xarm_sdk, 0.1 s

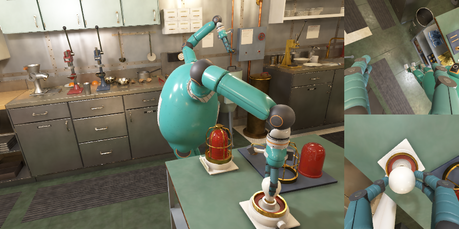R 182 -735 130, 0 0 -100, 36 93 0, 50, tips 0 -34 145, 12 33 146, -12 33 146. L 310 424 438, 34 -28 -90, -29 -94 18, 126, tips 0 75 145, 12 -74 147, -12 -74 147. Base. Camera -107 -1308 617, -2 93 -37, 100 0 -6
right.set_servo_cartesian([181.5, -735.0, 129.9, 179.9, -0.2, 159.0])
right.set_gripper_position(339)
right.move_thumb(0.0, -34.0, 145.3)
right.move_index(11.5, 33.4, 146.2)
right.move_middle(-11.5, 33.4, 146.2)
left.set_servo_cartesian([309.6, 424.0, 437.6, 168.6, -23.5, -12.4])
left.set_gripper_position(850)
left.move_thumb(0.0, 75.1, 145.4)
left.move_index(11.5, -74.1, 146.5)
left.move_middle(-11.5, -74.1, 146.5)
base.move(0.0, 0.0, 0.0)

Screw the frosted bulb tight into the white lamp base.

right.set_servo_cartesian([181.7, -735.0, 128.1, 179.7, -0.9, 132.0])
right.set_gripper_position(241)
right.move_thumb(0.0, -22.2, 143.2)
right.move_index(11.5, 24.8, 144.7)
right.move_middle(-11.5, 24.5, 144.6)
left.set_servo_cartesian([309.7, 423.4, 437.8, 168.6, -23.5, -12.4])
base.move(-0.1, 0.0, 0.0)
